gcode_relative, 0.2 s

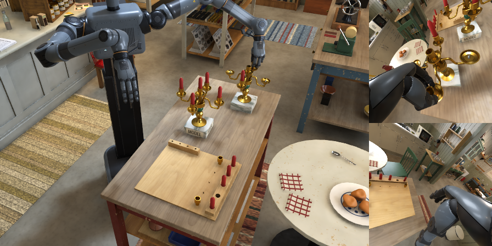R 607 -24 424, 0 0 -100, 100 0 0, 96, tips 17 -13 122, 29 106 123, 6 107 125, -18 107 121. L 256 751 243, -25 1 -97, -96 16 25, 21, tips 17 -28 124, 25 -64 125, 6 -66 124, -13 -40 61. Base. Camera 1791 -163 1205, -74 23 -63, 30 95 0

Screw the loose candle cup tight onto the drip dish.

T2 G91 G1 X-1.1 Y-0.5 Z-0.3 A0.7 B-0.2 C-23.3 S5.7
T2 M100 (ring) 0.0 0.0 -1.8
